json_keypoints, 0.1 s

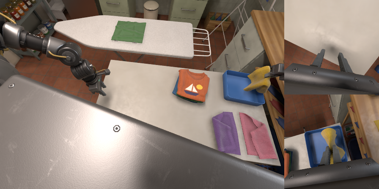R 732 -497 959, 37 1 -93, 16 -99 5, 10. L 346 359 881, 8 -16 -98, -88 -48 0, 44. Base. Camera 108 22 1529, 41 16 -90, 36 -93 0
{"right": {"points": [687.1, -498.3, 1070.8, 729.5, -482.7, 958.6, 734.1, -511.9, 960.2]}, "left": {"points": [336.1, 378.2, 999.0, 318.1, 344.0, 881.1, 373.7, 374.7, 880.8]}, "base": [0.0, 0.0, 0.000]}

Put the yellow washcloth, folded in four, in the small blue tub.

{"right": {"points": [686.3, -487.0, 1063.8, 730.7, -488.3, 951.6, 734.7, -513.3, 956.5]}, "left": {"points": [336.1, 378.7, 998.8, 318.0, 344.4, 880.9, 373.7, 375.2, 880.6]}, "base": [-0.1, 0.0, 0.000]}
